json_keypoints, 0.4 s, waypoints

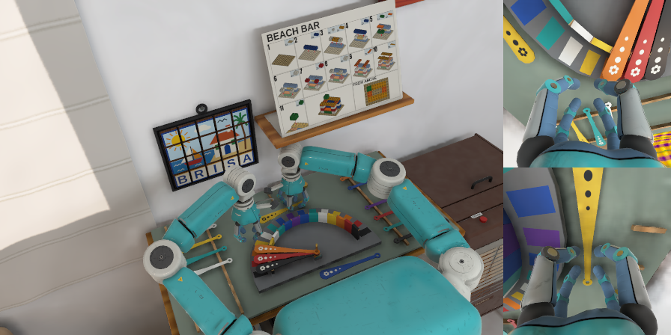R 576 -46 25, 0 0 -100, 77 -64 0, 32, tips 0 -23 123, 23 0 123, 0 22 123, -23 0 123. L 478 146 75, -4 0 -100, -88 -47 3, 32, tips 0 23 124, 23 0 123, 0 -22 123, -23 0 123. Base. Camera -361 352 1061, 73 -21 -64, -36 -93 -11
{"right": {"points": [576.0, -46.1, 144.8, 555.7, -29.9, 24.8, 595.6, -62.8, 24.8], "thumb": [0.0, -22.6, 123.0], "index": [22.5, 0.0, 123.2], "middle": [0.0, 22.5, 123.2], "ring": [-22.5, 0.0, 123.1]}, "left": {"points": [482.0, 146.0, 194.6, 454.8, 134.0, 75.5, 500.3, 158.1, 73.8], "thumb": [0.0, 22.6, 123.5], "index": [22.9, 0.0, 123.2], "middle": [0.0, -22.3, 122.9], "ring": [-23.4, 0.0, 123.3]}, "base": [0.0, 0.0, 0.000]}

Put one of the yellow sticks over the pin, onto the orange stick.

{"right": {"points": [576.2, -46.4, 144.6, 556.0, -30.3, 24.7, 595.7, -63.0, 24.6], "thumb": [0.0, -22.4, 123.4], "index": [22.7, 0.0, 123.3], "middle": [0.0, 22.7, 123.3], "ring": [-22.3, 0.0, 123.0]}, "left": {"points": [588.1, 263.6, 172.3, 568.7, 245.9, 52.4, 606.6, 280.9, 52.2], "thumb": [0.0, 23.2, 123.5], "index": [23.8, 0.0, 123.5], "middle": [0.0, -22.2, 122.9], "ring": [-23.1, 0.0, 123.3]}}
